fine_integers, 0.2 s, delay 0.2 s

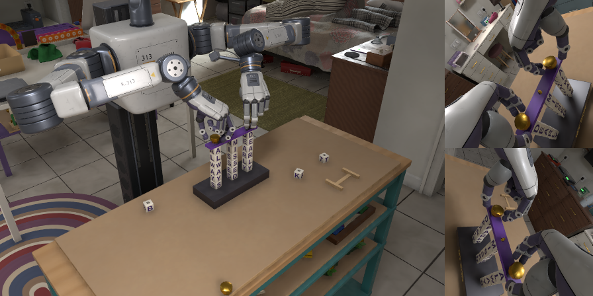R 476 -66 1015, 0 -1 -100, 72 70 -1, 34, tips 15 22 124, 24 72 125, 7 71 126, -10 40 63, -21 39 57. L 477 62 1015, 0 1 -100, -82 58 1, 33, tips 15 -23 124, 24 -71 126, 6 -71 125, -10 -40 63, -22 -40 56. Base. Camera 1189 -668 1564, -63 56 -53, 67 74 -1
47560,-6581,101486,12255,28905,-233,3384,1522,2236,12423,2393,7152,12536,653,7087,12550,-964,3962,6308,-2137,3926,5745,47736,6245,101532,14411,-27908,-124,3332,1496,-2260,12420,2364,-7096,12574,642,-7088,12521,-994,-3957,6281,-2154,-4007,5575,0,0,0

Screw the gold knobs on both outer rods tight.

47724,-6524,101614,68,31369,-43,3201,1519,2448,12423,2393,6870,12524,664,6763,12551,-973,3999,6542,-2113,3906,5902,47834,6174,101596,24068,-20078,-49,3164,1504,-2515,12421,2359,-6776,12575,655,-6836,12519,-993,-4000,6575,-2119,-3940,5903,-4,-16,1
